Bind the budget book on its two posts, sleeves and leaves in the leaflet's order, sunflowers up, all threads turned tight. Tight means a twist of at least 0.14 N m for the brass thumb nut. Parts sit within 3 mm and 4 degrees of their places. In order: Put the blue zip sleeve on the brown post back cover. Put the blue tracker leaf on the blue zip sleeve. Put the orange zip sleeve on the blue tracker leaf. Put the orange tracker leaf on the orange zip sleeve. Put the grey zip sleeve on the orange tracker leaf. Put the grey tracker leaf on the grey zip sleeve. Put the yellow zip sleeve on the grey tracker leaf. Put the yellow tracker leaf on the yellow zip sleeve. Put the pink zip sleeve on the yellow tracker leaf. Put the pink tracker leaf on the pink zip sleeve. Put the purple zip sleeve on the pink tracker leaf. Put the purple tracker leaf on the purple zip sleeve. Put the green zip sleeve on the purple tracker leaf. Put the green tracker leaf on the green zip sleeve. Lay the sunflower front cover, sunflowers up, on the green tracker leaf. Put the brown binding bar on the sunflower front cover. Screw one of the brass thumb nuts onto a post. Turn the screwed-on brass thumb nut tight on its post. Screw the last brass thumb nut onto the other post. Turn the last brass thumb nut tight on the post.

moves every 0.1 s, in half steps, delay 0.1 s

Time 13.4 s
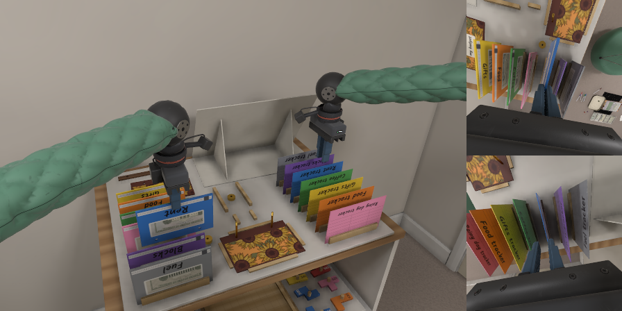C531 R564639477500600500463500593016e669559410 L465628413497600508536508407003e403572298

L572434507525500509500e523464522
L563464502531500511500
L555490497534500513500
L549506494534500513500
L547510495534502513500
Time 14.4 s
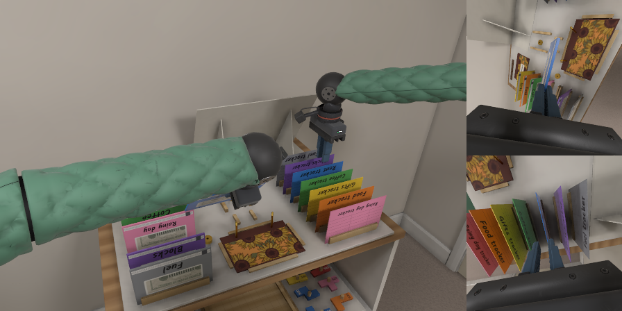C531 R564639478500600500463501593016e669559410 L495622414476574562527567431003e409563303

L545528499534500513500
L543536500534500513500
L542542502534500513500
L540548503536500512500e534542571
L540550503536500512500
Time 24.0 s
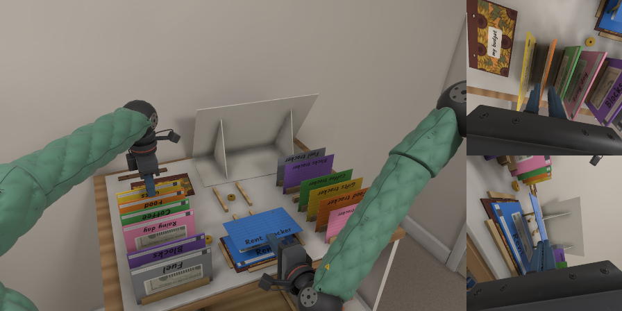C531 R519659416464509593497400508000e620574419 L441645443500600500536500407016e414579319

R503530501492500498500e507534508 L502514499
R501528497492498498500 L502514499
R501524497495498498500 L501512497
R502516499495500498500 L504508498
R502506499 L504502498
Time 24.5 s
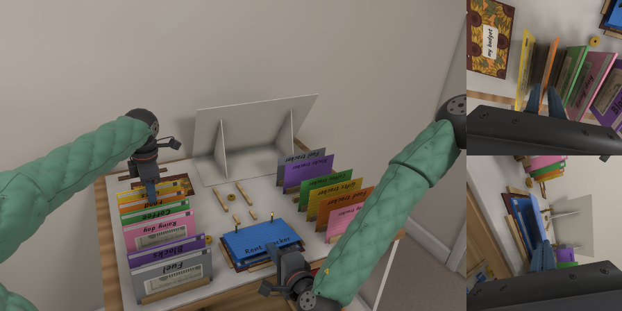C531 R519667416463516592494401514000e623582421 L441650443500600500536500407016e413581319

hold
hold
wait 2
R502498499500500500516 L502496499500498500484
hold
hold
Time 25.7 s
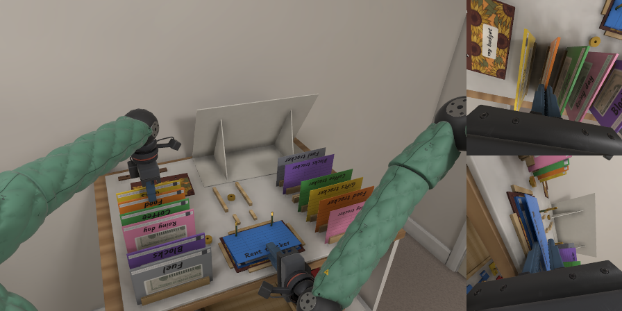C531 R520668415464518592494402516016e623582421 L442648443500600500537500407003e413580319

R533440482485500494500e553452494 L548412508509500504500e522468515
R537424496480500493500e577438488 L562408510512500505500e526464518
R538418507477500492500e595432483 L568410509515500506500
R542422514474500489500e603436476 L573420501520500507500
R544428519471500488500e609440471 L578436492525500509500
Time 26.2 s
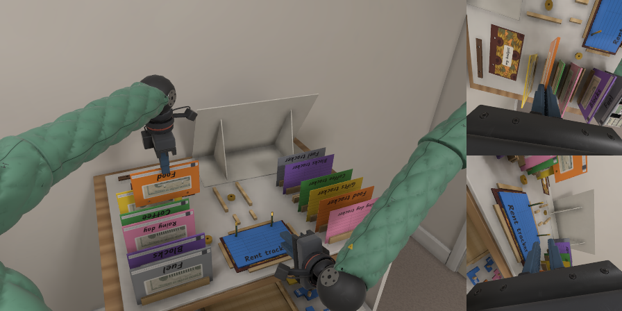C531 R528653411465532588488405529016e639568418 L454626446497599509536510407003e417568319

R546440523468500488500e607452467 L574464478531500511500
R545458524468500488500e595466469 L566492467533500511500
R543470529469500489500 L563506461534500513500
R544484531469500489500 L562508460534500513500
R545492533468500488500 L564510459534500513500
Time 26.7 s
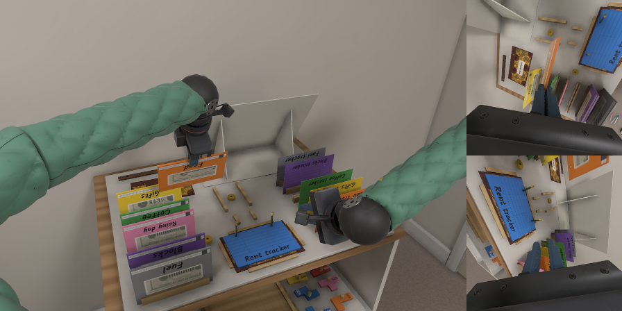C531 R540639418470559575478419555016e667555409 L473618440485592537534540415003e415561311

R544494531468500488500 L562510460534500513500
R544494531468502488500e547498481 L561512458534500513500
R544494531469502489500e539500484 L560516459534500513500
R544494531468500488500 L559522461534500513500
R544494531470500487500 L557530467533500514500
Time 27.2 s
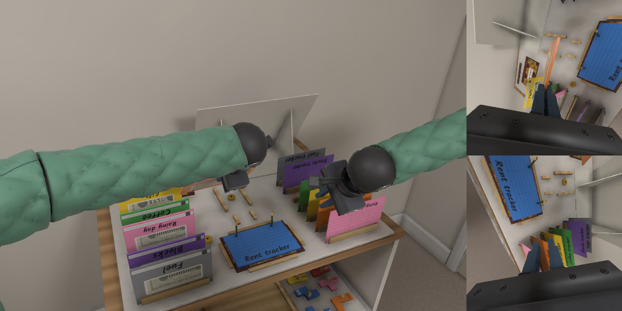C531 R551638426478580556471440574016e684553403 L489622430475574563527567431003e413560308

R544494531470500487500 L555538471534500513500
R543494529469500489500 L554542473534500513500e524536557
R543492529469500489500 L554550473535500515500e533542569
R545492528470500487500 L554554473537500514500e535550574
R545492528470500487500 L552556474536500512500
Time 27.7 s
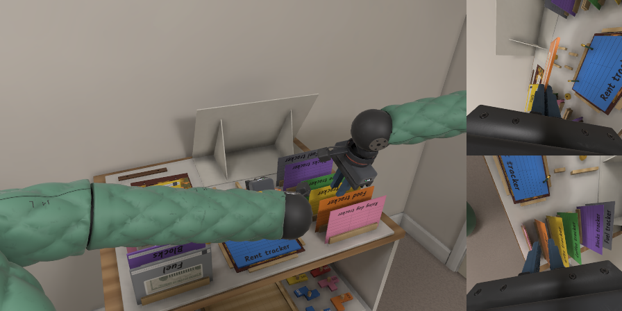C531 R563637435487594530466467588016e692556400 L504632422468547582517588457003e418567321

R540492528470500487500 L548556476534500513500
R535500527474500489500e486512512 L542562482530500513500e551568577
R526510522479500491500 L534564486524500510500e550564566
R514518517488500495500 L522554490516500505500e537552548
R501520511496500497500 L509536495509500504500e519538526
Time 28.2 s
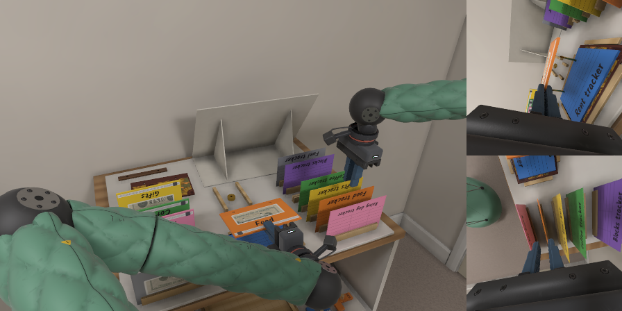C531 R575637444499600502463498593016e693559401 L518651416464513592505599488003e431583340

R499510503 L503518496504500503500e509524513
R498500496
R498496496
hold
R499498498
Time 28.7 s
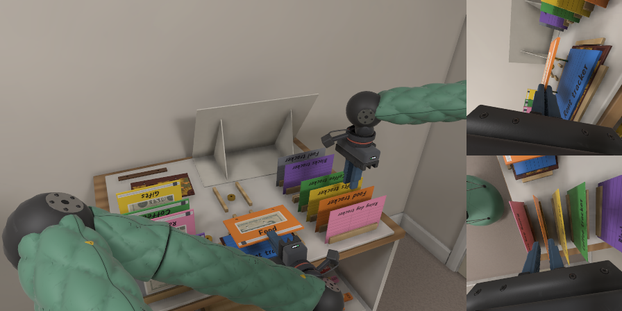C531 R575640446500600500463500593016e692560402 L520656416464509593503600492003e433587344

hold
R498496496 L497498499
R495496496 L496498497
hold
L498496496
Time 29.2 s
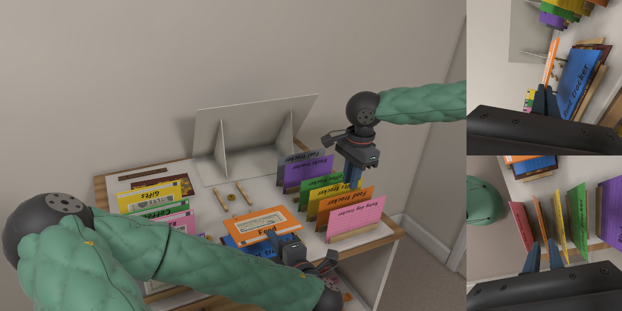C531 R575641446500600500463500593016e692560402 L519656416464509593503600492003e433587344

hold
hold
R500506496 L499500498
R500516496 L499504498
R501522497 L499510498
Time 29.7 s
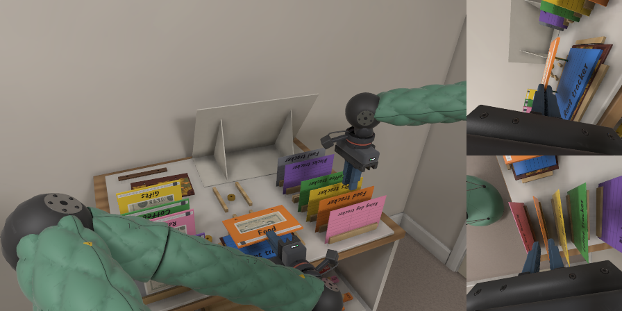C531 R575642445500600500463500593016e692560403 L519657416464509593503600492003e433587344

R499524498 L499516498
R499524498 L499528498496500497500
R498520496 L497538499491500496500e496522502
R500516496 L497536499489500497500e499518503
R501512497 L499528498491500496500e502518504
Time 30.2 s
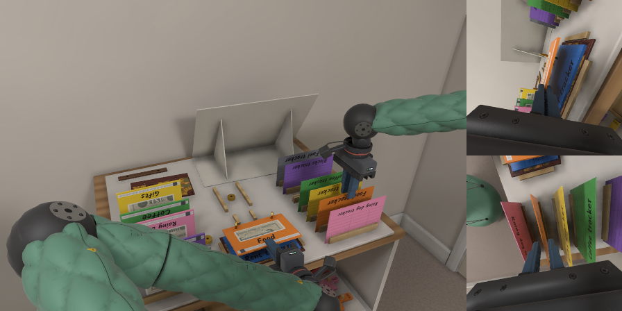C531 R575649445500600500463500593016e691564404 L519665416464514592505599487003e433592344

R499504498 L501514497e499510503
Le498508501
hold
hold
hold
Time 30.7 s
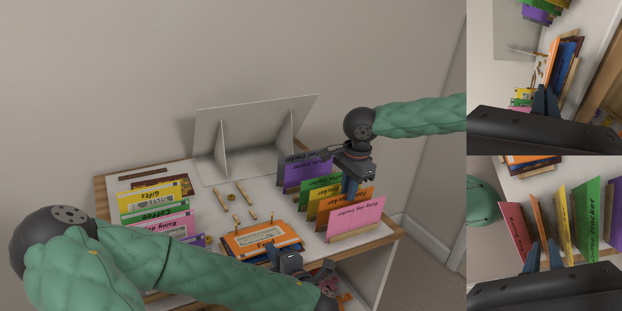C531 R575650446500600500463500593016e691564404 L519668416464517592506599484003e433593345

hold
R499498498500500500484 L499496498500500500513
hold
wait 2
R498482496 L502496487
R495456496e488486499 L509492470
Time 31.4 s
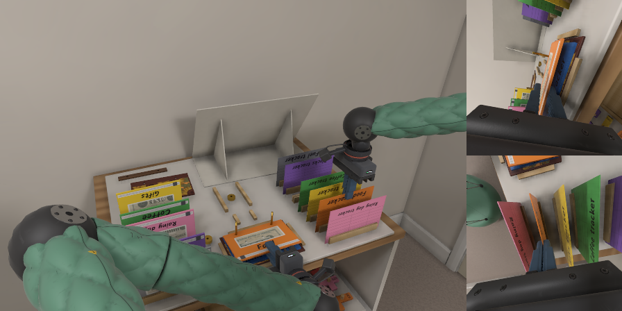C531 R575651446500600500463500593000e691565404 L519668417464517592506598484016e433593345

R483432489503500501500e483472498 L506476460496500497500
R465414478508500502500e476464497 L494450460489500497500
R452408469512500505500e470458496 L479430466483500493500
R444408464514500504500 L470422473477498492500
R441414462517500507500 L462420480474498489500e446436425
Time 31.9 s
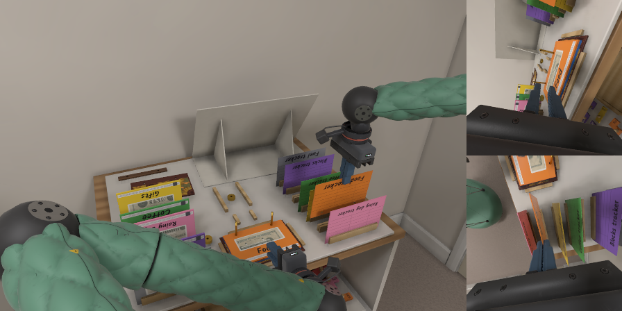C531 R568633442498600505463495593000e689555402 L518659408465525590509597477016e428587339

R438428461524500510500 L458426482471500488500e445436416
R443448465529500512500 L456436481471500488500e449446414
R451478468532500512500 L453452480471500488500
R459500474534500513500 L451466481468500488500
R463510477535500515500 L450478484468500488500
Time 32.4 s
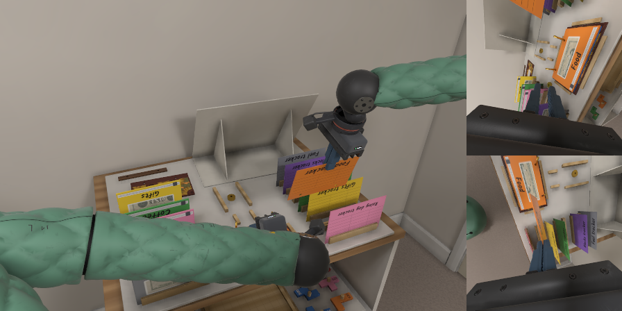C531 R553618433489595528465470589000e683544399 L507641403469551580519586452016e414570316

R462510475535498515500e471488505 L450488484468500488500
R463508474534498513500 L452494483469500489500
R466508475534500513500 L453496480471498488500e478496451
R466514475534500513500 L453494480470498487500e478498451
R466520480534500513500 L454494482468500488500e482500458
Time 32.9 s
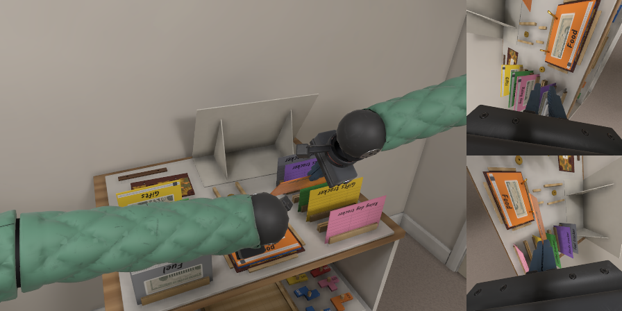C531 R543621426477579557471438573000e676540399 L493638398476576561528566430016e405567297

R464526479535500515500 L451494481468500488500
R464532481535500515500 L451494481469500489500
R464542483536500512500 L453494480469500489500
R465546485536500512500 L456492481469500489500
R465550485535500515500e404552541 L456492481469500489500e492506486
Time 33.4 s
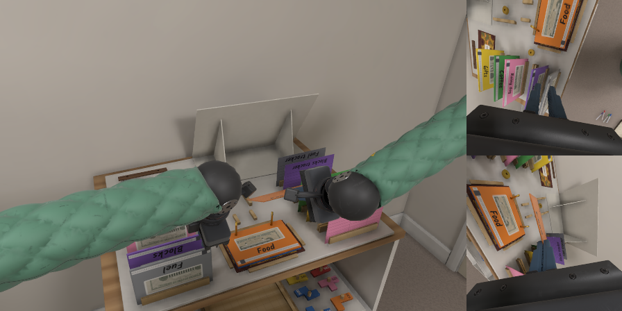C531 R533630421469553579480415549000e659544406 L480637393486592536534539414016e400568285

R465554485535500515500e396558538 L456492481468500488500e494506489
R464558483535500515500e389568535 L455490479468500488500e496508493
R466560484532500512500e395572529 L459496483472500490500
R474564485528500510500e401576524 L465504489477500492500
R482562487521500509500e419570519 L473514496483500493500
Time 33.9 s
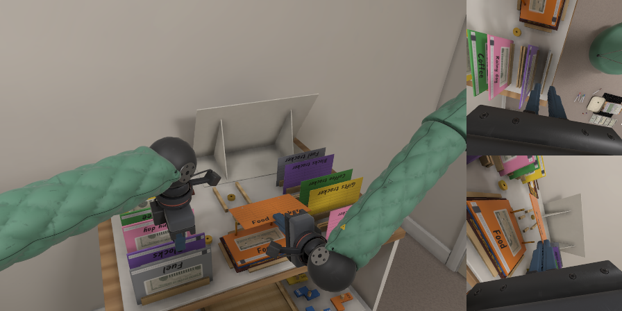C531 R523644418464523590491403522000e632559415 L468636389496599511537511408016e398569280

R490546494513500507500e450552513 L488520502
R496528497e470534507 L497516504
Re488516502 L503506501
hold
hold
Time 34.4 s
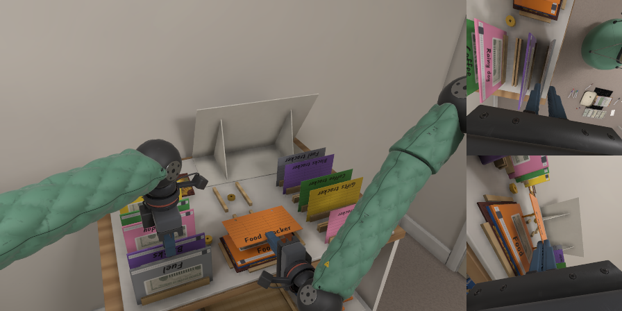C531 R519657416463509593497400508000e619570417 L463641389500600500537500407016e397571281

hold
R502498499
hold
R504498500 L505496502
hold
R504496500
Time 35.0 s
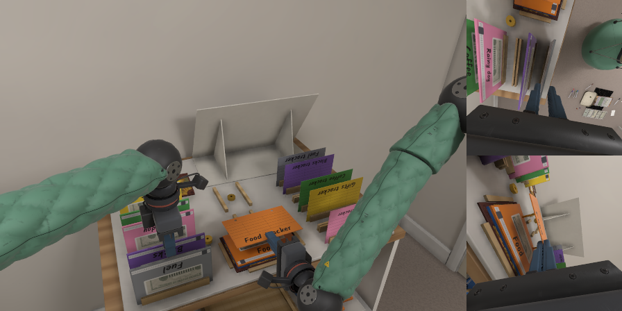C531 R519657416463509593497400509000e619570417 L463641389500600501537501407016e398571281

hold
hold
R503500501 L504506498498500501500
R503504501 L504516498
R504510500e505526509 L504522498
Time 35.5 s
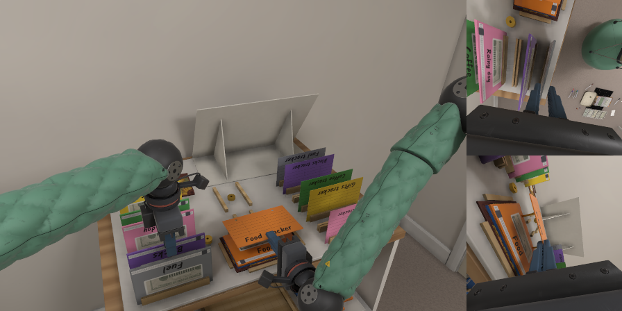C531 R519657416463509593497400508000e620570418 L463641389500600500537500407016e398571282

R504516498e512542514 L502522499
R503526501495500498500e519556515 L502522499
R503534501489500497500e518550513 L504522498
R502532499489500497500e507534508 L504516498
R502524499492500498500e503520505 L504510498
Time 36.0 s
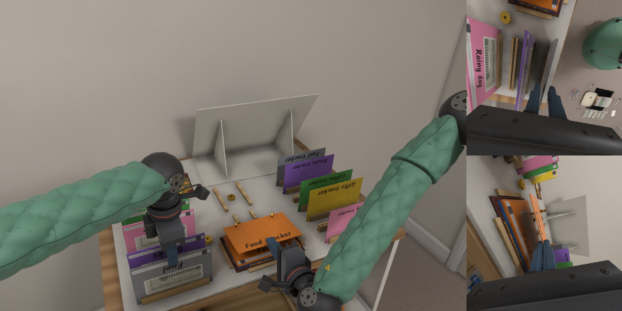C531 R519663417464514592495401513000e624580420 L463648389500600500537500407016e397574283

R502514499e499514503 L501506497
hold
hold
hold
hold
hold
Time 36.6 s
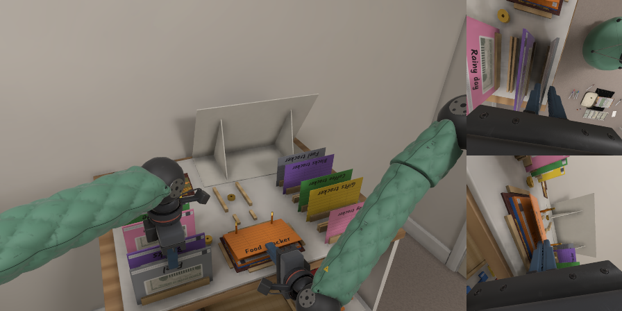C531 R519667417464517592494402516000e624582421 L463650389500600500537500407016e397575283

L504496498
hold
hold
R504496498500500500516 L502496499500500500484
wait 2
R502498499
R503498496 L504492498
R509494479 L506472499
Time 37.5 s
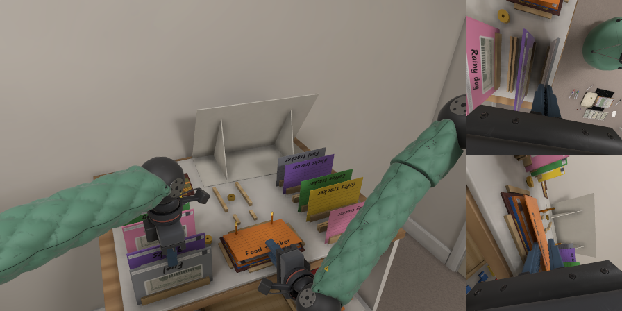C531 R519667417464518592494402516016e624581421 L463650389500600500537500407003e397575283

R518484465 L512446501
R527462470492500498500e526476497 L531422503505500502500e515468515
R534438484485500494500e554448491 L549410507509500504500
R539424497479500491500e581434486 L562406510512500505500
R541420512474500489500e598432479 L566410512515500506500
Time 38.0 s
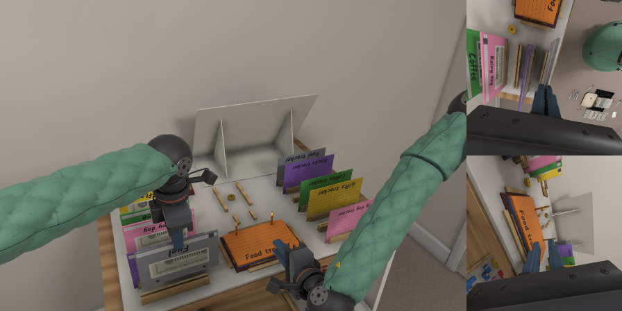C531 R523662411464522591493402520016e630575420 L467638390499600503537503407003e400568284

R539426529472500490500e607436474 L568422516520500507500
R536434542471500488500e607444472 L568438520526500511500
R533448553468500488500e597460470 L557468521530500513500
R532460563468500488500e588470473 L547490520534500513500
R528474573469500489500e572484477 L542506518536500512500
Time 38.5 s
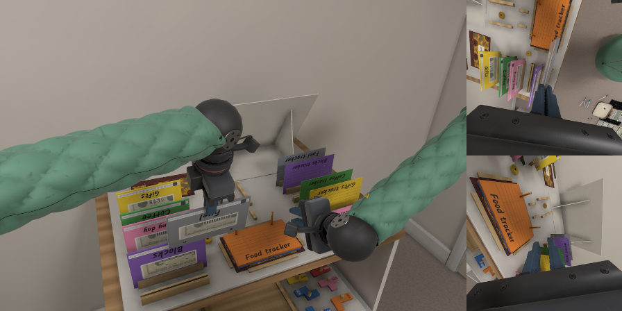C531 R534642420468550581481413547016e658558412 L486618395489596524536526410003e406555289

R525486580469500489500e552492483 L537508518534500513500
R524492587468500488500 L538510520534500513500
R523494590468500488500 L540508519536500512500
R523496585471500488500 L539512518536500512500
R523494585471500488500 L539516518535500515500
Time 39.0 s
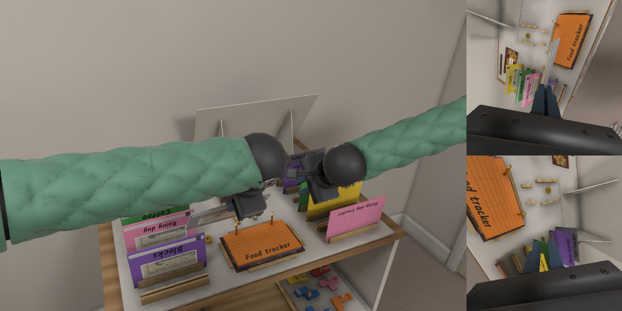C531 R541638443476575562473434570016e673554407 L497620401478581554530558425003e410553296

R522494583469500489500e489512508 L536522519535500515500
R522494586468500488500e477514512 L536528521535500515500
R521492584470500487500e469522519 L534536520534500513500
R522492586471500488500e462528523 L535542522534500513500
R523490585471500488500e454530525 L533550523535500515500
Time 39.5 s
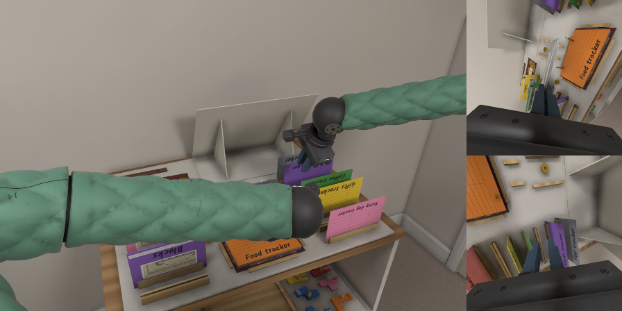C531 R547637467485592537466460585016e672557409 L506628407469556577521583448003e417556312

R522492583471500488500e443534529 L533554523537502514500
R522490583471500488500e430536531 L533554523537502514500
R520492580471500488500e421540531 L532556521534500513500
R516500571476500490500e419544530 L529562516531500511500
R510510556482500492500e422540524 L525564512525500509500
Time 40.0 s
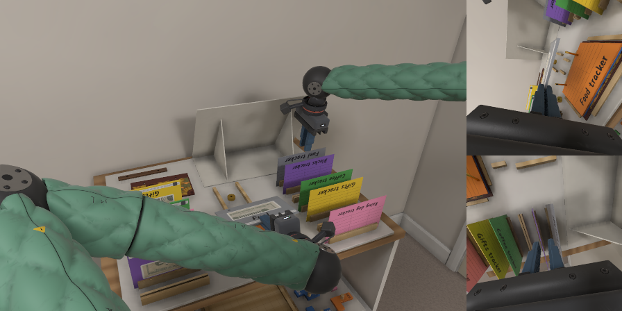C531 R553636491496600509463490592016e659564414 L516644414464523590509597478003e429570335

R505516534490502494500e438538520 L517554507517500507500
R500518516e460532515 L510536501509500504500
R497510504502500499500 L504514498
hold
hold
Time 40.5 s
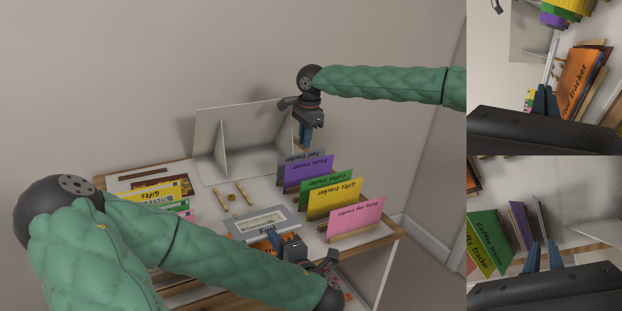C531 R554641500500600500463500593016e650569417 L520656417463509592503600492003e438581346

L499498498
hold
hold
R498496496 L496496497
hold
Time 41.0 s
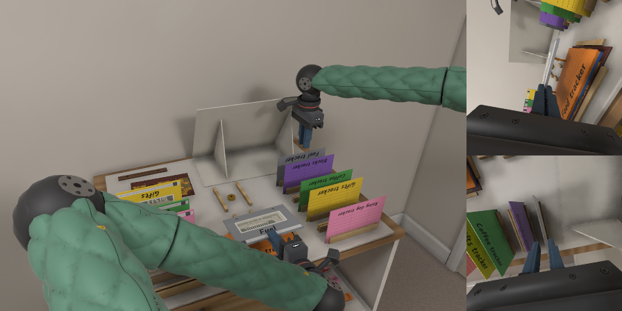C531 R554641500500600500463500593016e650569418 L520656417463509592503600492003e438581346

L498498496
R498496496
hold
hold
R500506496 L498500496
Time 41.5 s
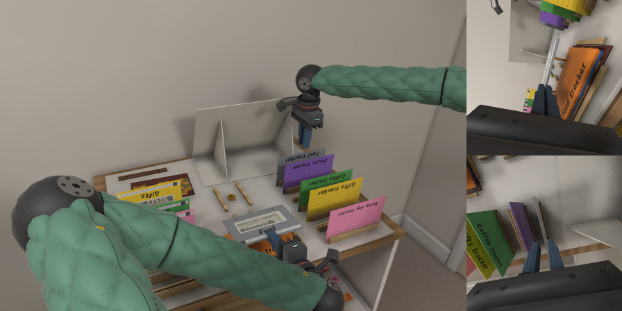C531 R553641500500600500463500593016e650569418 L519656416463509592503600492003e437581346

R500516496 L498504496
R499522498 L501510497
R499522498 L501516497
R498520496 L499526498495502498500
R498520496 L497534499489502497500e498520501
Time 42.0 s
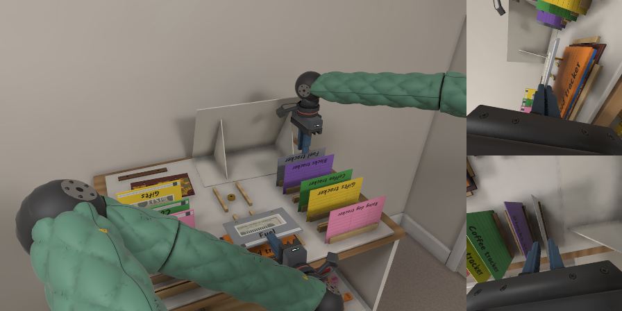C531 R553646500500600500463500593016e650572418 L520660416463509592503600491003e437583347

R498516496e476518506 L497530499490500494500e498518501
R501512497 L499524498491500496500
L498512496
hold
hold
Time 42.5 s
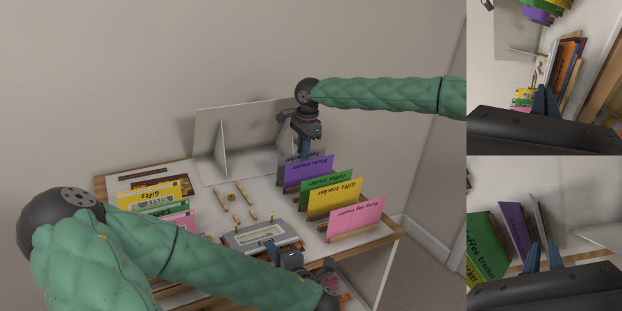C531 R553650500500600500463500593016e650573419 L519667416464517592506598484003e437587347

hold
hold
R498498496500500500484 L499498498500500500513
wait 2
L501496497
R498488496 L502496492
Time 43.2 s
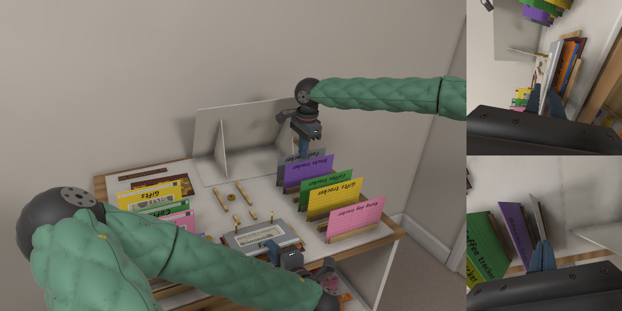C531 R553650500500600500463500593000e650573419 L519667417464517592506598484016e437587347

R497464495 L507492476
R489438492503500501500 L509482461499500498500
R473418483505500502500e475474495 L499458460491500496500e480474475
R457408471511500503500e470462491 L484434466483500493500e459448454
R447406465514500504500e470462491 L468422474477498492500e448438433
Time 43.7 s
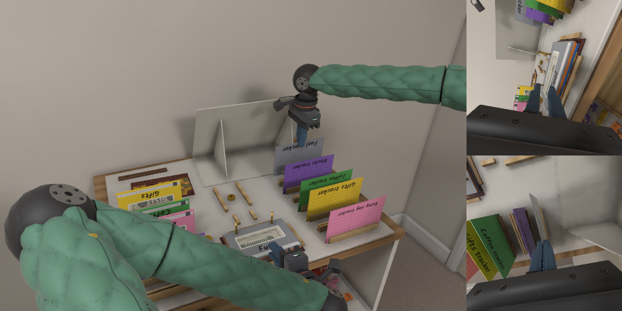C531 R550640499499600502463498593000e649568417 L520662410464521591507598480016e435584344

R446414459515500506500e475466491 L460422485474498489500e443438420
R446426447520500507500e491464487 L451426497473500487500e440440410
R454444436526500511500e510464485 L445438507471500488500e442452409
R466470425532500512500e527468483 L438452520468500488500e449464414
R479494418534500513500e538474482 L434464529468500488500e456476424
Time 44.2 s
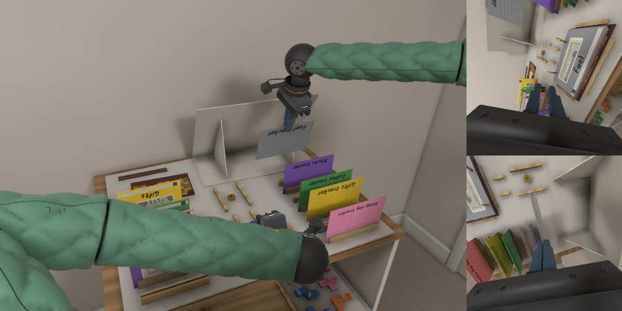C531 R537619486493598520464479591000e651554412 L509643408467546583517589458016e420566322

R486506415533500514500e536478483 L430476538470500487500e465488439
R488508415533500514500e528478485 L426488544468500488500e474494455
R488510415534500513500e520480487 L425494550468500488500e484498470
R488512418534500513500e509486491 L426496549471500488500e490502485
R488514415535498515500e502492495 L425494550471500488500
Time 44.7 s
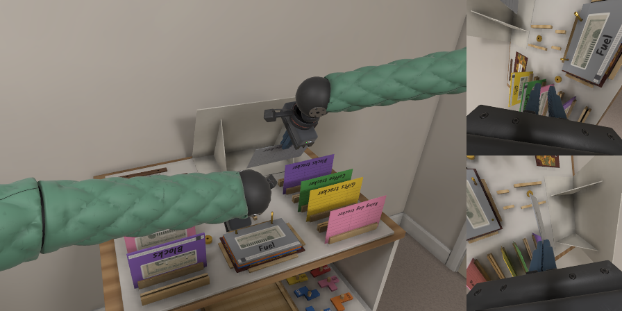C531 R531620461480582553470443577000e662544405 L487638420475574563527567431016e411561305

R488514418534498513500 L426494549471500488500
R487522421533500514500 L428494548469500489500
R485532426534500513500 L426494549469500489500
R483540432534500513500 L428494548471500488500
R483544434534500513500 L429492545471500488500e518516542
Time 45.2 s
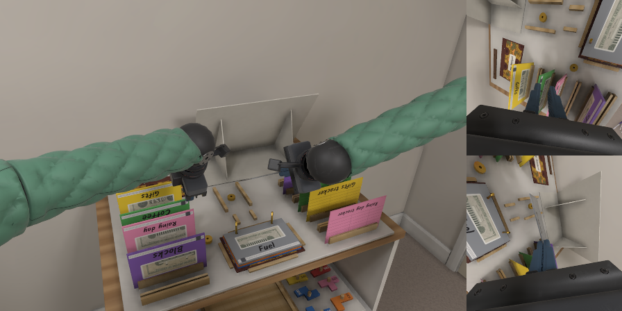C531 R528627440470557576479418553000e661544405 L466637434485591539534542416016e410562305

R483552434535500515500e423548535 L425490547469500489500
R483556434535500515500e408554536 L428490548469500489500
R483556439534500513500 L430492547471500488500
R482560442534500513500 L432492546472500490500
R485564451531500511500e395574525 L442504540476500493500
